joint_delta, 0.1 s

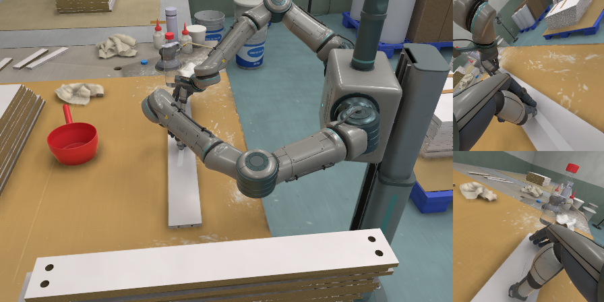R joints 125 24 43 100 49 84 -57, 627 -153 29, 36 12 -92, 42 -91 5, 93, tips 14 -10 122, 21 103 119, 4 105 123, -12 106 119, -28 102 98. L joints 79 39 107 80 -41 -94 -31, 557 75 28, 1 1 -100, 14 99 1, 0, tips 16 -39 123, 24 -49 119, 8 -50 124, -8 -31 77, -18 -32 69. Torso joints 662. Camera 287 1071 766, 10 -79 -60, -99 -13 1

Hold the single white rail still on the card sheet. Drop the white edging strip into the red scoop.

R497494496499495502504500t498502500r500500500 L493526529538472533540501t501482492i498505498m498510495r500501496l502501496
